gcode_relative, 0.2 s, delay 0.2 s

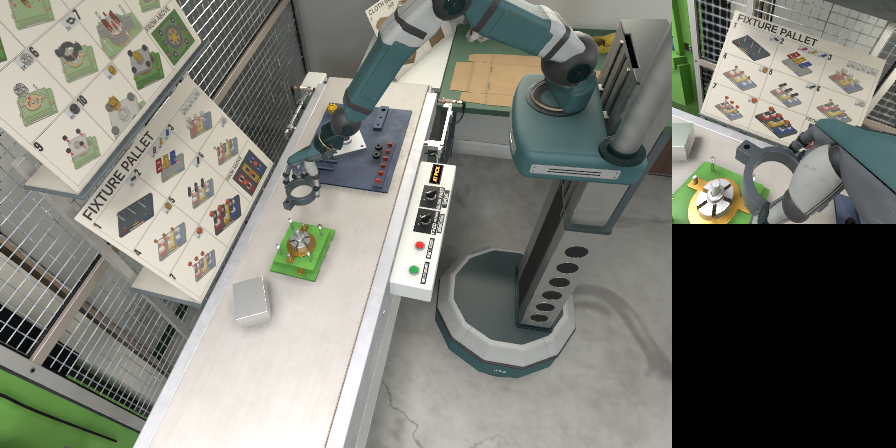R 677 227 182, 7 40 -92, 98 -19 0, 54, tips 15 0 125, 13 93 126, 6 45 63. Base. Camera 295 967 1077, 23 -56 -79, -97 -22 -12

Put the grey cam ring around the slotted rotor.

G91 G1 X2.0 Y23.7 Z-31.3 A0.0 B-0.2 C1.8 S38.5
